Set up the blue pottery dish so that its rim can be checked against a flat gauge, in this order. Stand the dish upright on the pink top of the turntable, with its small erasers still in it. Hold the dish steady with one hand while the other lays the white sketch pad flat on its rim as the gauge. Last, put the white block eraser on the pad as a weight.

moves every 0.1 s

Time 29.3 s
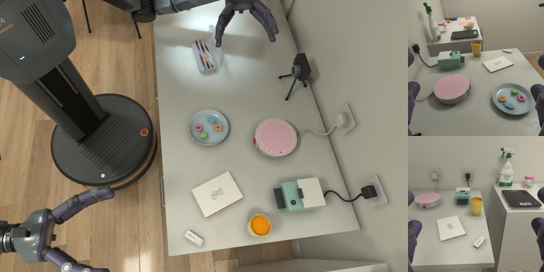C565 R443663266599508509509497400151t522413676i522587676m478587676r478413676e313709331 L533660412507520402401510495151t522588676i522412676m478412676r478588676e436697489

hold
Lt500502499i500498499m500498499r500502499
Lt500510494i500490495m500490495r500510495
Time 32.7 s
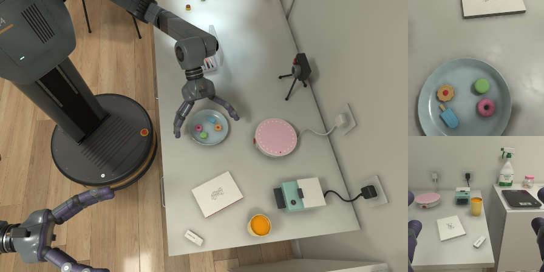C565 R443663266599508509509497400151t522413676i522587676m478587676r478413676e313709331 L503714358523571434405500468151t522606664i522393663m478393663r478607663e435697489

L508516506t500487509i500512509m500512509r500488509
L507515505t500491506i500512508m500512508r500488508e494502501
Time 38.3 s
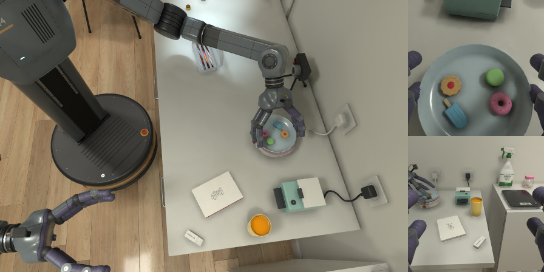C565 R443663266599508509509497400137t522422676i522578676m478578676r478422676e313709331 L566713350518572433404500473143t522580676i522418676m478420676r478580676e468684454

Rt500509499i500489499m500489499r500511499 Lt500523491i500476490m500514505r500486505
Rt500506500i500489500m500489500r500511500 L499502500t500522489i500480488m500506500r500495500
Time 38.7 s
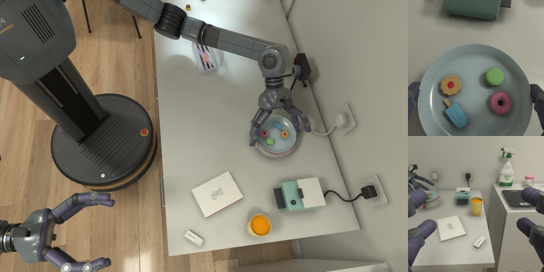C565 R443662266599508509509497400115t522430676i522565676m478565676r478435676e313709331 L566713350518572433404499473151t522605665i522396665m478418675r478582675e468684454

R509485510499500501500t500507500i500489500m500489500r500511500 L498481499t500504498m500492496r500509496
R511481514497500501500t500508500i500488500m500488500r500512500 L490477491499499499500t500501499i500499500m500488495r500512494
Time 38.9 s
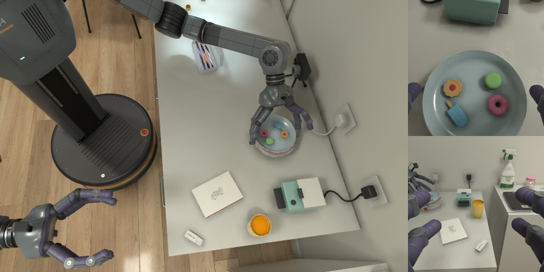C565 R445658269599509509509496401103t522435676i522557676m478557676r478443676e314709329 L565707349519572433404500473151t522607664i522395664m478413673r478587673e469683454

R512480516497499501500t500509500i500488500m500488500r500512500 L481483481499498499500t500499500m500483492r500517492
R513480516497499502500t500509500i500488500m500488500r500512500 L473493471499497500500m500485492r500515492e492510494
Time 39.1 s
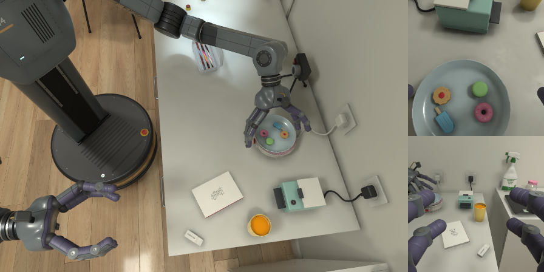C565 R447655272599510509510494401093t522440676i522552676m478552676r478448676e315708327 L562705346520571432404500472151t522607664i522394664m478406670r478595670e468684455

R514481516496499502500t500509500i500488500m500488500r500512500 L467502465499497500500m500489494r500511494e488513491
R515483517495499502500t500509500i500488500m500488500r500512500 L465506463499497499500m500494497e487513491
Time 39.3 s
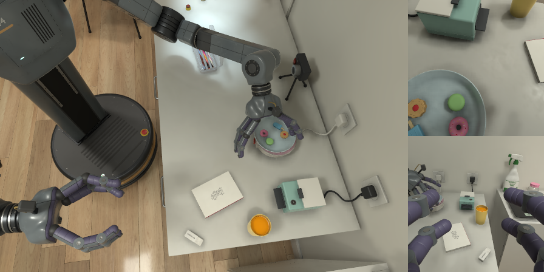C565 R452650276599512510511490401077t522447676i522543676m478543676r478457676e317707323 L553705336522570433405500468151t522606664i522394664m478396665r478604665e466687452

R515484518494499503500t500509500i500488500m500488500r500512500 L465505464499496499500e488513491
R516485519494499503500t500512500i500488500m500488500r500512500 L464505464498496499500r500501500e488512490
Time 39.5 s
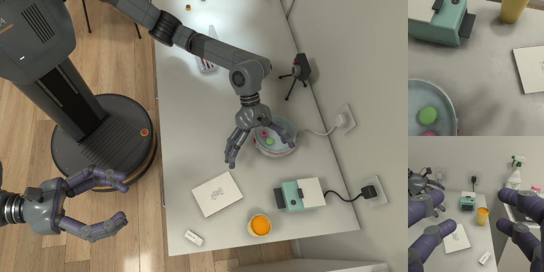C565 R455647281598515510512486402063t522453676i522535676m478535676r478465676e319706320 L545706328525570433406500465151t522606664i522394664m478395664r478605664e463690450

R516486519495499503500t500512500i500488500m500488500r500512500 L463506465498496499500e488511490
R516487520495499503500t500512500i500487500m500487500r500513500 L463506465498496500500e487511488
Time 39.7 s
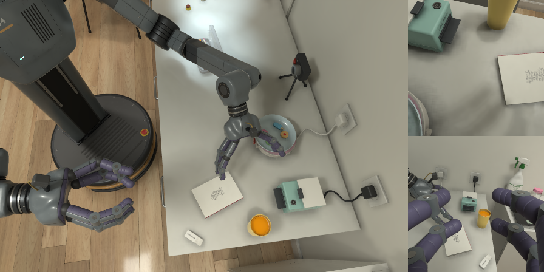C565 R459644285598518510513482402047t522461676i522528676m478528676r478472676e322705316 L537708320528568433407501462151t522606664i522394664m478395664r478606664e460692448

R517489520495499502500t500512500i500489500m500489500r500511500 L463507466498496500500e487511486
R517490520496499502500t500512500i500494500m500494500r500506500 L464508468498496499500e486510486
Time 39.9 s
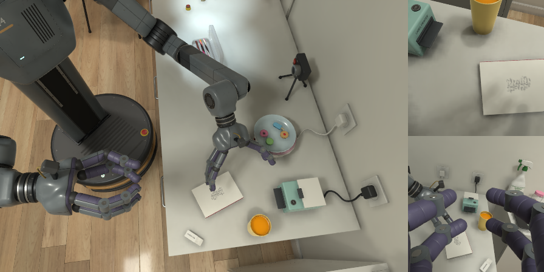C565 R463641289597520510514479403033t522469676i522521676m478521676r478479676e325704313 L529710312530567433409500459151t522606664i522394664m478395664r478606664e457695445

R517491520497499502500t500512500i500496500m500496500r500504500 L465508470499496499500e486510486
R515493517t500503499i500494498m500494498r500506498 L469507475499496499500e487509488
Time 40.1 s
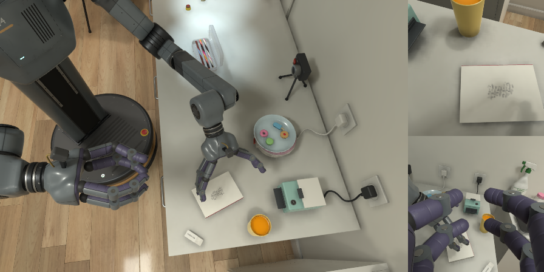C565 R466639294597522510515477404023t522477676i522519676m478519676r478481676e329702311 L521711305533567433410501456151t522606664i522394664m478395664r478606664e454697442

R511495513t500511496i500481493m500481493r500519493 L474508481499497500500e488508491
R506497508t500502499i500497499m500497499r500503499 L481509487499498500500e490506494
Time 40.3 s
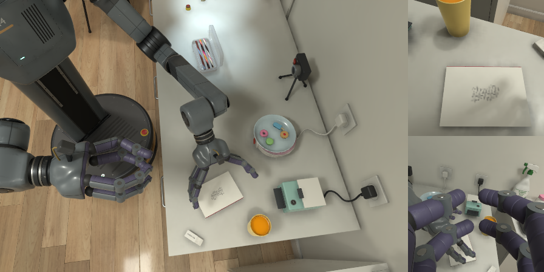C565 R469639296597522510515477404009t522481674i522509672m478509673r478491673e332702310 L516713302535566433411500454151t522606664i522394664m478395664r478606664e451699439

Rt500511497i500489496m500489496r500511496 L487508491
Rt500498502i500510503m500510503r500490503 L493505495
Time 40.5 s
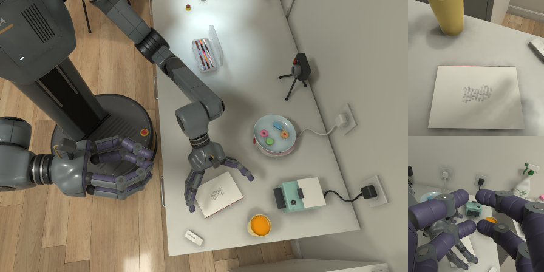C565 R469639297597522510515477404004t522485673i522508672m478508673r478492673e332702310 L514715300535566433412500453151t522606664i522394664m478395664r478606664e450700438

Rt500499502i500509503m500509503r500491503
hold
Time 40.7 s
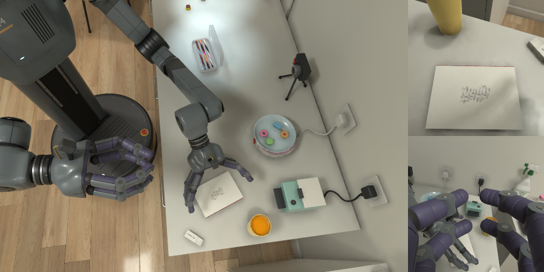C565 R469639296597521510515477404015t522481675i522516675m478516675r478484675e332702311 L513715300535566433411500453151t522606664i522394664m478395664r478606664e450700438

hold
hold
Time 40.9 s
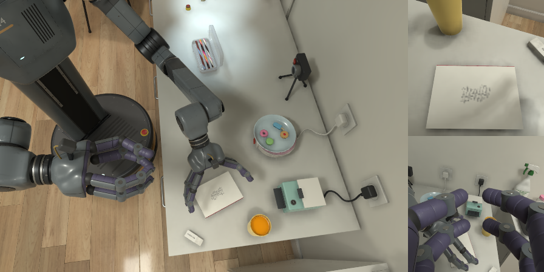C565 R469639296597521510515477404017t522481676i522518676m478518676r478482676e332702311 L514715300535566433411500454151t522606664i522394664m478395664r478606664e450700438

L500506500t500495503i500505503m500504503r500495503
L500512500t500487509i500512509m500512509r500488509
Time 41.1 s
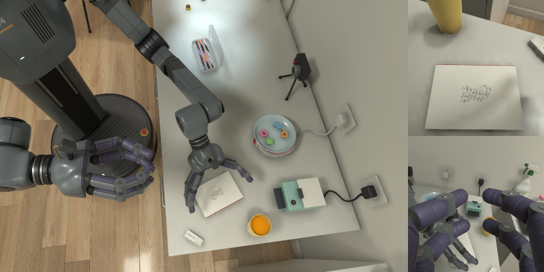C565 R469639296597521510515477404017t522481676i522518676m478518676r478482676e332702311 L514717300535566433411500454151t522603666i522397666m478397666r478603666e450700438

L500515501i500512508r500488508
L501515501499499500500t500490507i500512508m500512508r500488508
